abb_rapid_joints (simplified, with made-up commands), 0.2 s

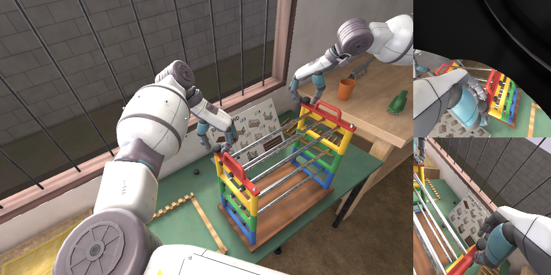R joints 93 59 -74 114 72 -71 32, 664 -207 415, -8 -3 -100, 91 41 -9, 37, tips 21 27 153, 34 84 155, 9 85 154. L joints 102 46 -84 87 121 -94 -88, 660 214 418, 6 6 -100, 66 75 9, 34, tips 21 -29 153, 34 -84 155, 9 -83 154. Torso joints 541. Base. Camera 211 444 918, 68 -30 -67, -51 -85 -13
T_ROB_R: MoveAbsJ [93.1,58.6,-73.5,114.0,72.2,-71.5,31.7], v10, fine, tool0;
T_ROB_R: g_MoveTo 37.2;
T_ROB_R: Set_thumb [21.4,26.8,153.4];
T_ROB_R: Set_index [33.8,84.1,154.7];
T_ROB_R: Set_middle [9.0,84.5,154.4];
T_ROB_L: MoveAbsJ [101.8,46.4,-83.8,87.5,120.9,-94.5,-87.8], v10, fine, tool0;
T_ROB_L: g_MoveTo 33.6;
T_ROB_L: Set_thumb [21.1,-29.4,153.1];
T_ROB_L: Set_index [33.8,-83.6,154.9];
T_ROB_L: Set_middle [8.7,-83.3,153.9];
Set_torso [541.0];
Set_base [0.0,0.0,0.0];

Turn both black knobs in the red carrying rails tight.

T_ROB_R: MoveAbsJ [92.8,58.7,-73.1,113.1,75.1,-70.2,25.4], v20, fine, tool0;
T_ROB_R: g_MoveTo 36.3;
T_ROB_R: Set_thumb [21.1,29.0,153.4];
T_ROB_R: Set_index [33.7,86.0,154.4];
T_ROB_R: Set_middle [8.9,85.1,154.4];
T_ROB_L: MoveAbsJ [101.6,47.5,-83.5,88.5,120.7,-92.0,-83.6], v30, fine, tool0;
T_ROB_L: g_MoveTo 34.3;
T_ROB_L: Set_thumb [21.2,-30.0,153.2];
T_ROB_L: Set_index [33.7,-84.8,154.9];
T_ROB_L: Set_middle [8.7,-84.1,153.9];
Set_base [0.0,0.1,0.0];
